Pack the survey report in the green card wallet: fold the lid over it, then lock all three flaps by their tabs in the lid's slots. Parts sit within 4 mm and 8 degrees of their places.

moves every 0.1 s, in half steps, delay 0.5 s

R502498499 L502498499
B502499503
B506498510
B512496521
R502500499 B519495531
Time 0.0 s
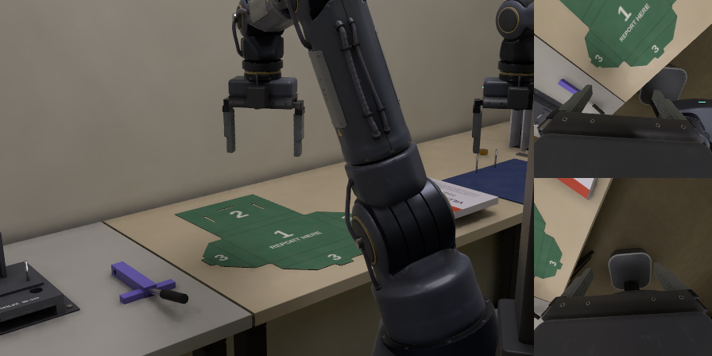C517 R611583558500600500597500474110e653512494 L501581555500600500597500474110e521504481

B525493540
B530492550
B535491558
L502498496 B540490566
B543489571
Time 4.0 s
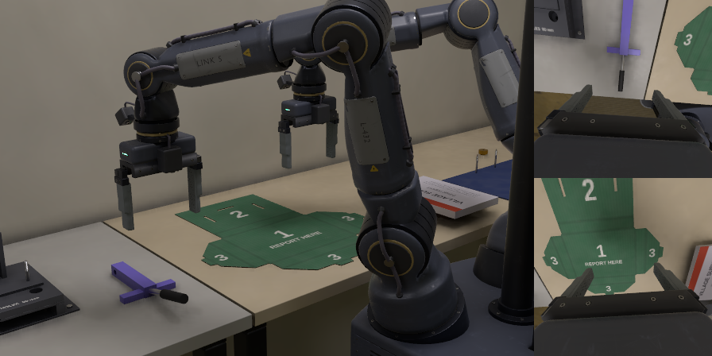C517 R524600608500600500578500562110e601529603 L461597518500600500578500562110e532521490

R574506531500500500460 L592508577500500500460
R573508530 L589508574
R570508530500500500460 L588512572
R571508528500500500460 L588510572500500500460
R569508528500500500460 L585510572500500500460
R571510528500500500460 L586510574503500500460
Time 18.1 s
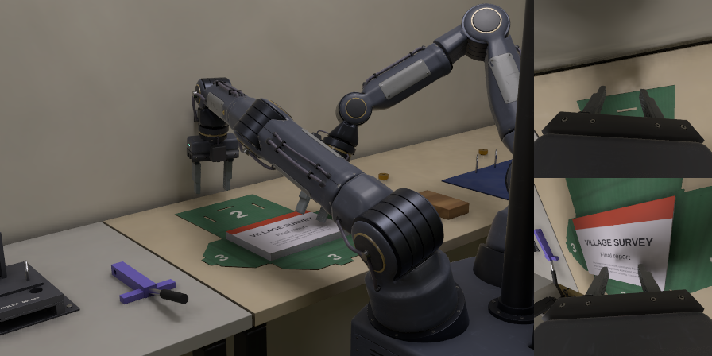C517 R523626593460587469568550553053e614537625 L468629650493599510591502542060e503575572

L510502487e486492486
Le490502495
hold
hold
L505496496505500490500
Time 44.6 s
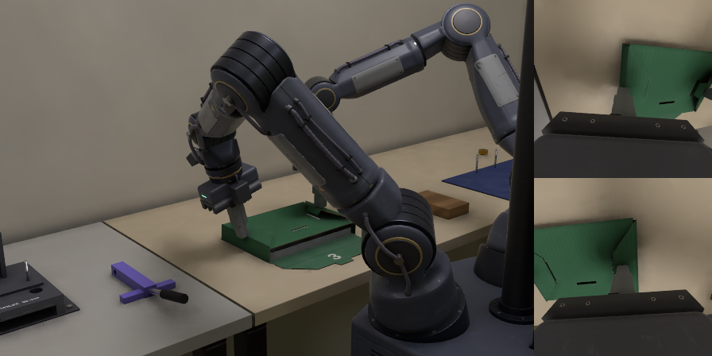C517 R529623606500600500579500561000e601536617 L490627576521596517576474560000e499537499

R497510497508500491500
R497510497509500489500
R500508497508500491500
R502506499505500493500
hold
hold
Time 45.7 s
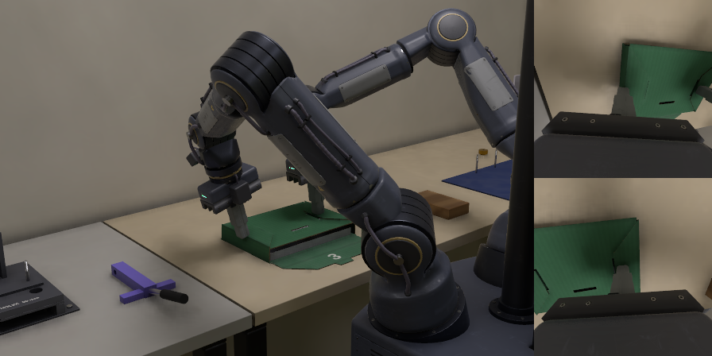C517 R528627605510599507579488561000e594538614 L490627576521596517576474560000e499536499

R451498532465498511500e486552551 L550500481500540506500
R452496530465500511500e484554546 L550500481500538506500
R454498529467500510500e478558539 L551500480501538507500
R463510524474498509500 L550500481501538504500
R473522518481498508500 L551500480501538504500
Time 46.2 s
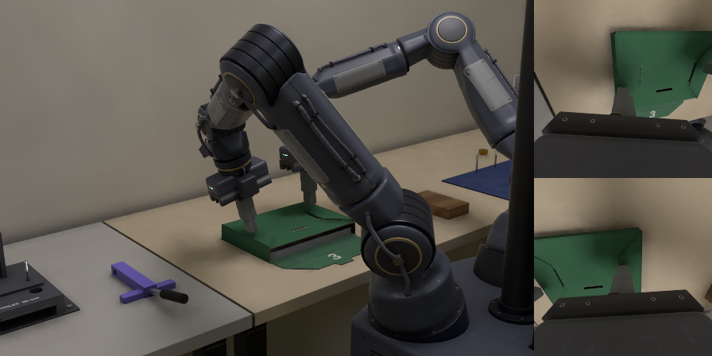C517 R520623611504599489578504563000e594543620 L498624573520597511588477542000e503533497

R488524510490500503500 L551500480500538506500
R497518503 L550500481500538506500e507496496
R502520499 L550500481500540506500
R502522499 L548500480500540506500
R502518499 L548500483500538506500
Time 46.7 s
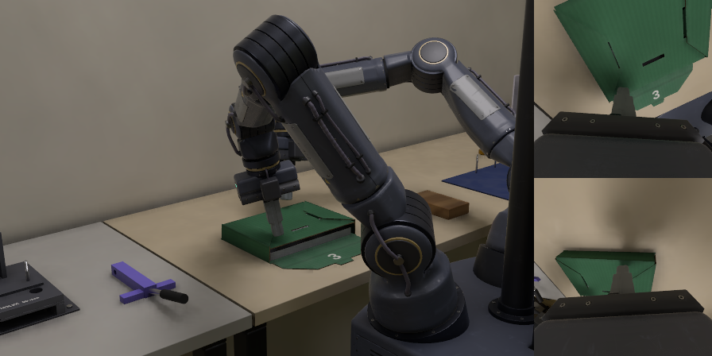C517 R510625617497594466576525560000e589556629 L510624568519598506597481512000e508530496

L548502483500538506500
L548502483501538504500
L545500482501538504500
L547498481500538506500
L548500483500538506500
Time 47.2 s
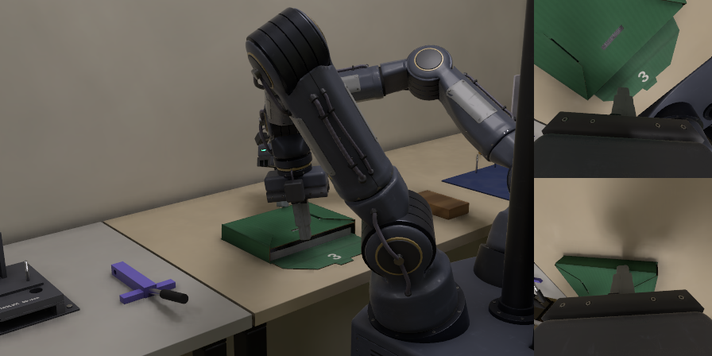C517 R510628617496593464576526560000e588558630 L522624563514599500596486477000e512528495

L548504483500538506500
L544512484500536503500e482506516
L533532490500528503500e453520535
L517550496501516502500
L506546500500506500500
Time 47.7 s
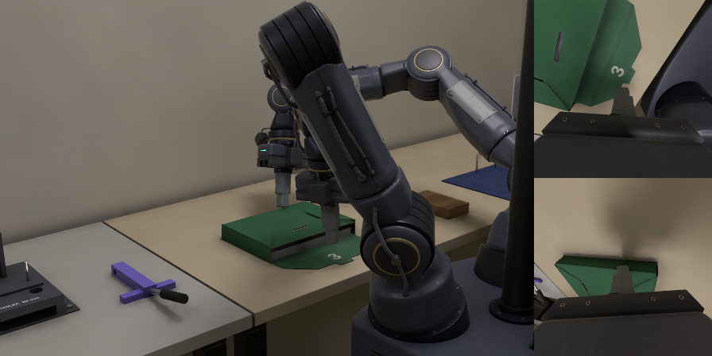C517 R510628617496593464576526560000e588558630 L535625558508600496583491445000e515526495

L500532503
L495516510
L492504512
hold
L495502504
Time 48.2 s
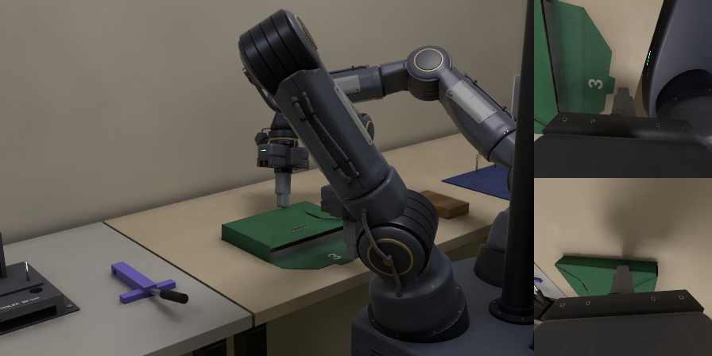C517 R510628617497593464576526560000e588558630 L542633556504600495570493429000e506531504

hold
hold
L498500501509500489500
L498498501520498478500
L497496503526498472500
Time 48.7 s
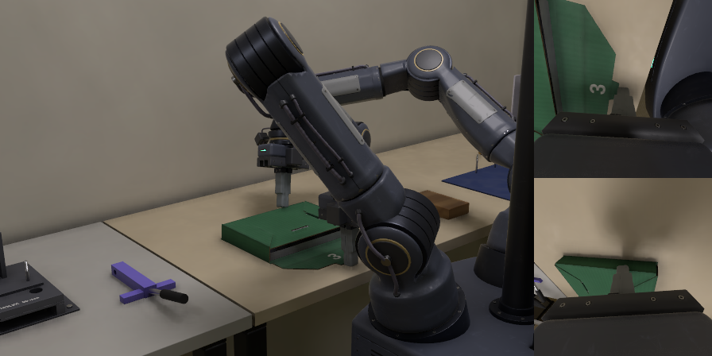C517 R510628617496593464576526560000e588558630 L541635558505600494570492429000e503532507

L497496503525502474500e513504431
L498496504520514483500
L498496504514526498500
L498490504511522504500
L498484504510512502500
L498480507511504504500
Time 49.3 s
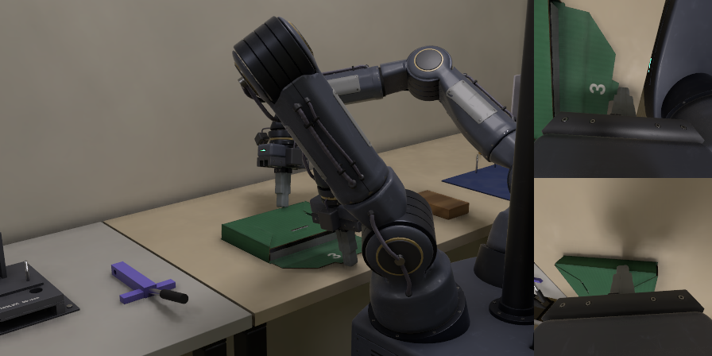C517 R510628617496593464576526559000e588558630 L541635558525596510567490426000e506532493

L497478508511500507500
L495480510508500506500
L495484510
L492490512
L492496512500500503500
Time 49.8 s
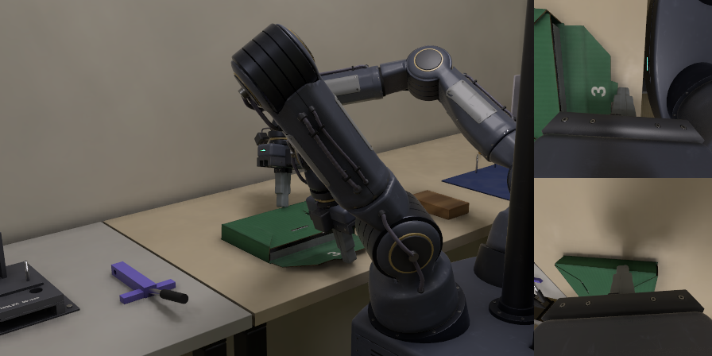C517 R510628617496593464576526560000e588558630 L540632558526595515556498417000e508532487

L495504510492498509500e500490531
L498512507486496517500e493490551
L498518504483494523500e475500566
L498522504480492525500e459510582
L497520505481492524500
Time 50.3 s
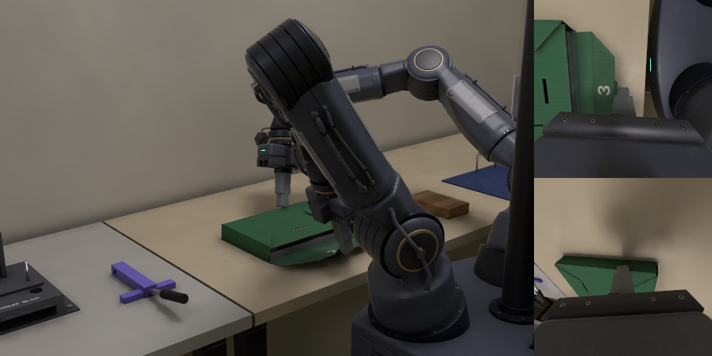C517 R510628617496593464576526560000e588558630 L538629560523596517556502417000e511531486

L497516505489494518500
L498512501
L500506500500498503500
L503498495
L506490492
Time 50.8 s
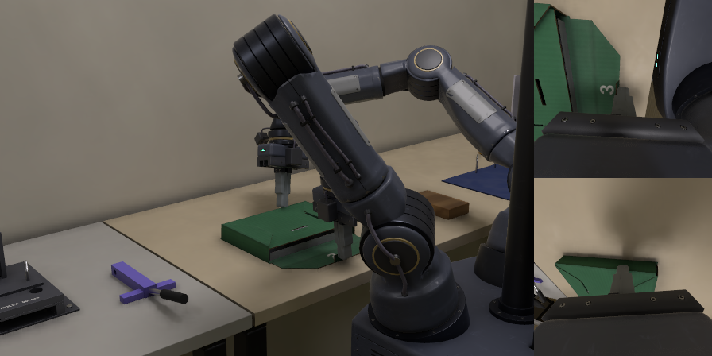C517 R510628617496593464576526559000e588558630 L538634561502600501561500421000e504532503

L511490485499496498500
L511498485499490498500
L509506489499488498500
L505510496500486500500
L500510503500490500500
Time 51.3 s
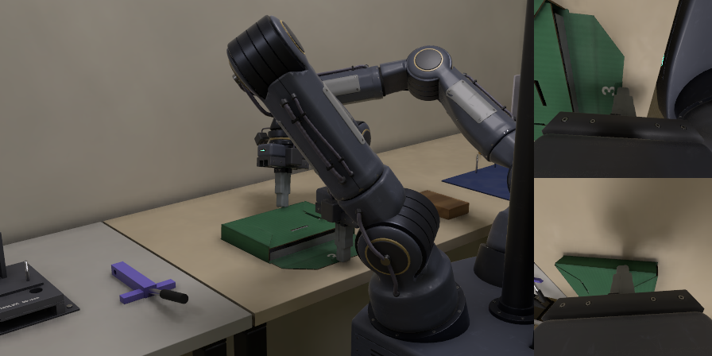C517 R510628617496593464576526559000e588558630 L538634561499600501562501421000e505531506

L494504508
L494500508
hold
hold
L498500501
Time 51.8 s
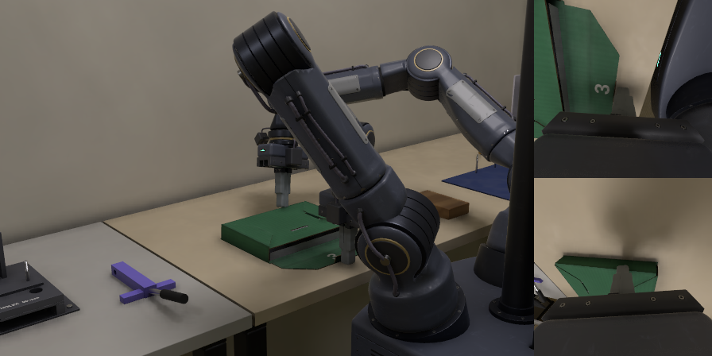C517 R510628617496593464576526559000e588558630 L539635559500600500569500428000e505531506

L497500503
L497500505
hold
hold
hold
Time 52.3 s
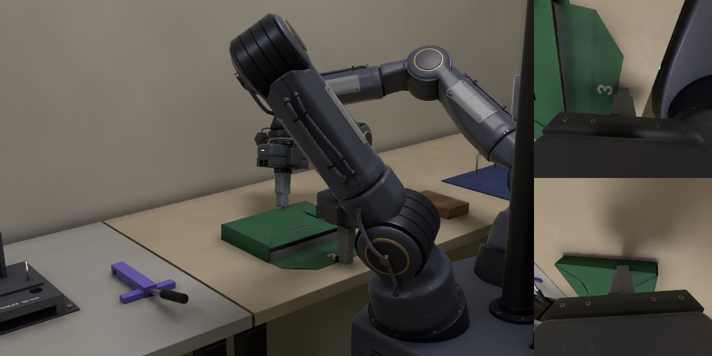C517 R510628617496593464576526559000e588558630 L539635560500600499569499428000e505531507

hold
hold
L498498501511498491500
L498498501520498480500
L498496501523500475500
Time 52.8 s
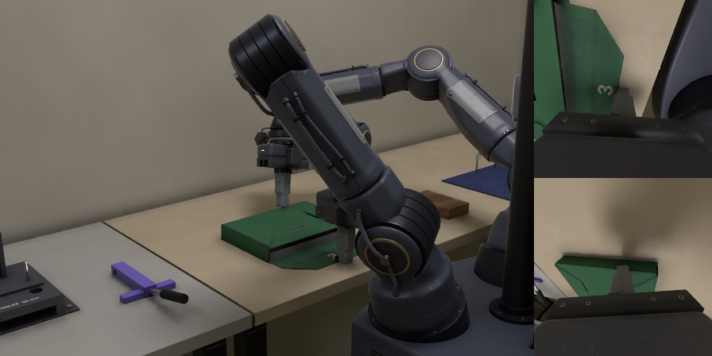C517 R510628617496593464576526560000e588558630 L538635560501600499569499428000e504532507

L498496501523500475500
L500496503522502476500e506510442
L497496503522506479500
L497494503519518489500
L498494504513528502500
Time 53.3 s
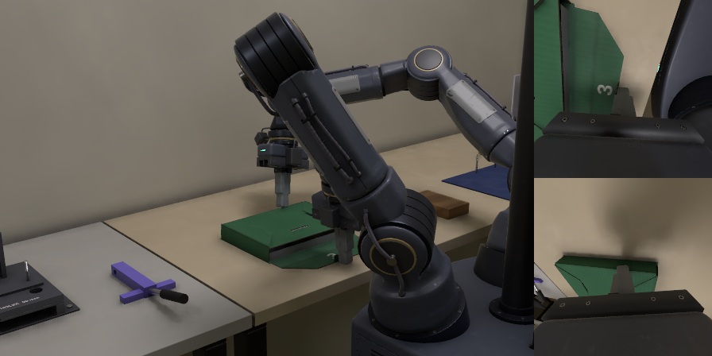C517 R510628617496593464576526559000e588558630 L538635560513599509569497428000e508530497

L498488504496522514500
L498478507480510517500
L495470512470502517500
L490464516466502513500
L487464522464500507500
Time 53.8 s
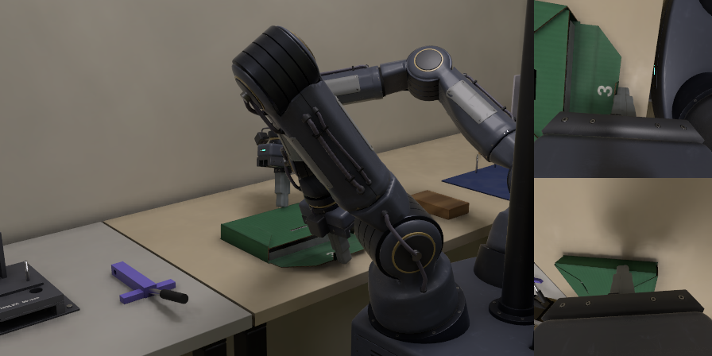C517 R510628617496593464576526559000e588558630 L538634560528594521560500420000e506534486

L484468527464498504500
L480472532467498499500
R505516496 L474472538472496495500
L473478542485496497500
L473482542498498501500
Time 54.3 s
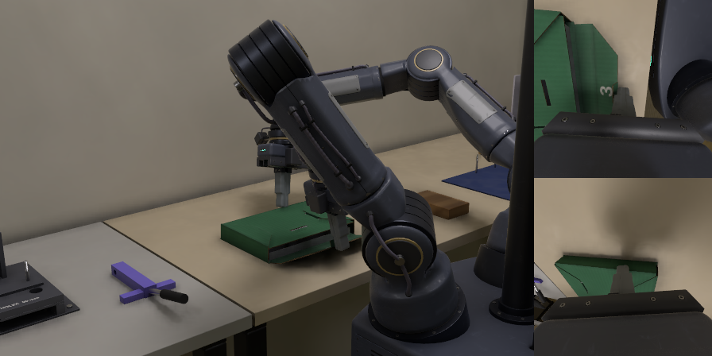C517 R510628617496593465576526560000e588558630 L536627562518598493557484419000e502534501

L473488542512500508500
L470492542524502516500
L470502542529500522500
L471510540529500522500
L482508526520500514500e503496492
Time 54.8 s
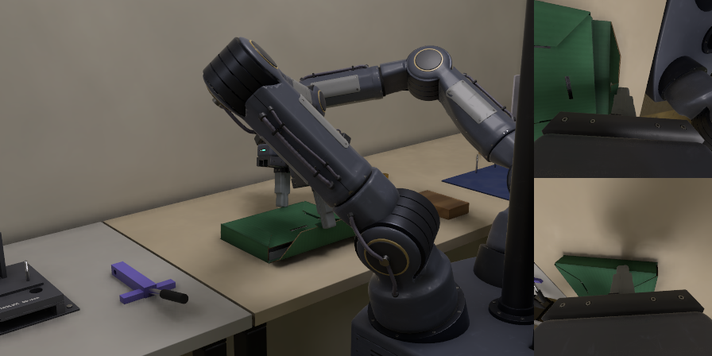C517 R509628617496593464576526560000e588558630 L530620571520594474559467426000e494540516

L495504510
hold
hold
L498506504503500503500
L497510508507500505500
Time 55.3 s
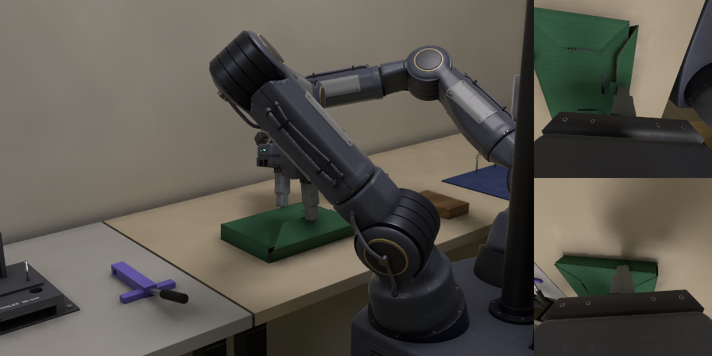C517 R509628617496593464576526560000e588558630 L523621580504600494562493422000e497538513

L495514510507500505500
L495514510507500505500
L497510505
hold
hold
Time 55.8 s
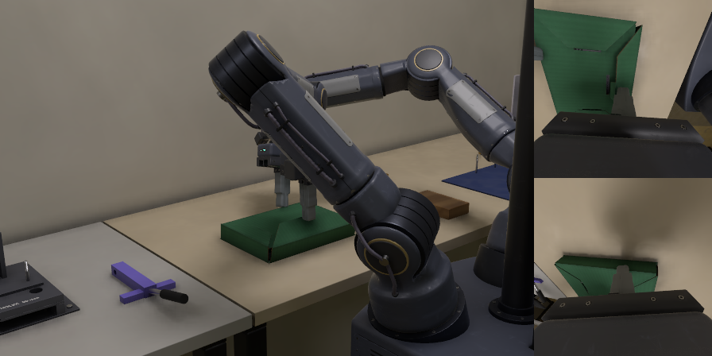C517 R509628617496593464576526559000e588558630 L522622581502600497562496422000e497538513

L502506499499500498500
L502512499497500497500
L500514500492500494500
L500512503488502492500
L500512503488500492500
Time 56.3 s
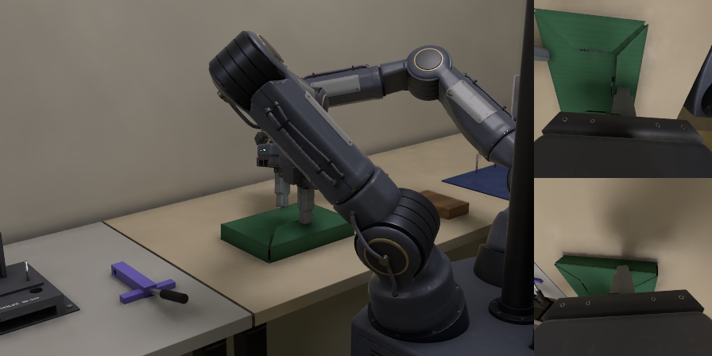C517 R509628617496593464576526559000e588558630 L521623583500600500562500422000e497538513

L500510500489500491500
L502506499
hold
hold
R505492496500500500540 L503476497499500498540
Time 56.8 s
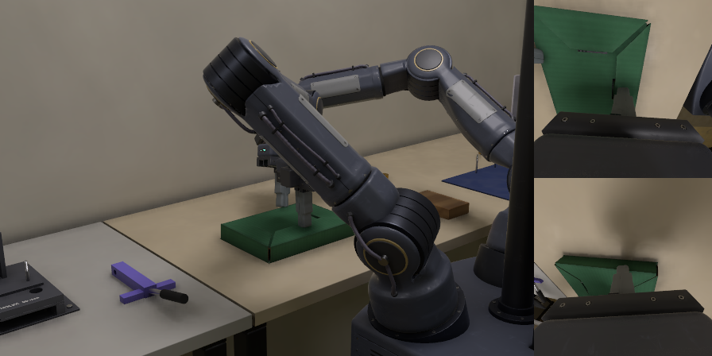C517 R509628617496593464576526559000e588558630 L520626584505600493562491422000e494541518

R509468498500500500540 L498454494499500498540
R528452502500500500540 L470450481500500500540
R549450508500500500540 L442456463498500501540
R560454512500500500540 L427462454498500501540e512486440
R561454513500500500531 L423462453500500500540
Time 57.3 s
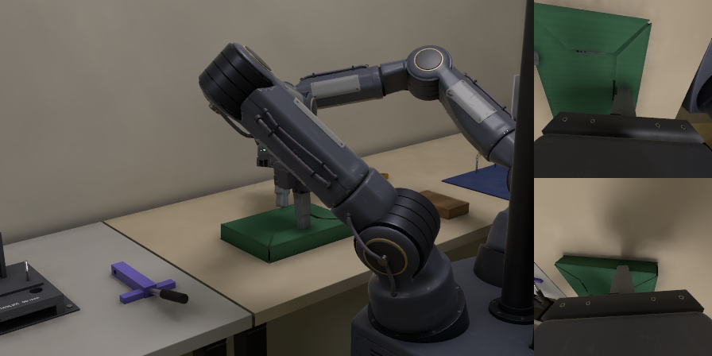C517 R510627617496593464576526559000e589558630 L520625584508599491561488422000e493542518

R560456512 L423464455500500500529
R560456512 L426464456
R561454513 L424464454
R557458512 L428466456
R538474507e531490500 L455478472
